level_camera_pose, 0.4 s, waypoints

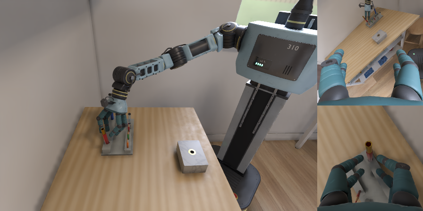R -153 473 499, -21 86 -46, -91 0 42, 28, tips 19 -22 131, 19 22 131, -19 22 131, -19 -22 131. L 474 231 312, -81 57 16, 46 43 78, 112, tips 19 66 131, 19 -66 131, -19 -66 131, -19 66 131. Base. Camera 551, 4 56 83, 100 -8 0
R462618375479586454409500542028t500500500i500500500m500500500r500500500 L619558328419557516546543578112t500500500i500500500m500500500r500500500 B500500500

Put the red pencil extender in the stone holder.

R461617372482592465410498543028
